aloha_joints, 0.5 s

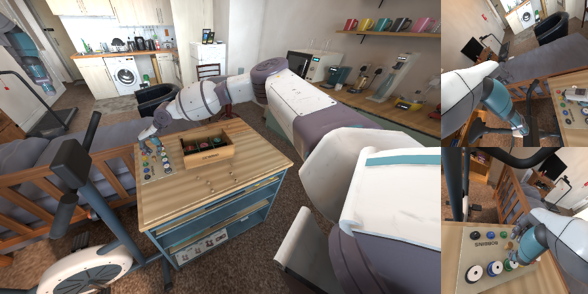R joints 120 48 -116 86 96 -32 0, 843 -246 92, -1 0 -100, 81 58 -1, 31, tips 21 32 153, 33 83 155, 9 84 154. L joints 108 10 -46 83 40 -109 46, 832 -41 491, 0 0 -100, -100 0 0, 119, tips 22 14 152, 30 -130 154, 6 -130 154. Torso joints 469. Camera 181 -62 619, 52 -56 -64, -73 -68 0
[1.892, 0.180, -0.807, 1.444, 0.704, -1.908, 0.809, 1.00, 0.022, 0.014, 0.152, 0.030, -0.130, 0.154, 0.006, -0.130, 0.154, 2.095, 0.837, -2.025, 1.499, 1.676, -0.559, 0.004, 0.26, 0.021, 0.032, 0.153, 0.033, 0.083, 0.155, 0.009, 0.084, 0.154, 0.469]

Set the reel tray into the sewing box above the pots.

[1.889, 0.180, -0.807, 1.445, 0.704, -1.906, 0.809, 1.00, 0.022, 0.014, 0.152, 0.030, -0.130, 0.154, 0.006, -0.130, 0.154, 2.109, 0.818, -2.058, 1.489, 1.631, -0.532, 0.098, 0.26, 0.021, 0.032, 0.153, 0.033, 0.083, 0.155, 0.009, 0.084, 0.154, 0.470]
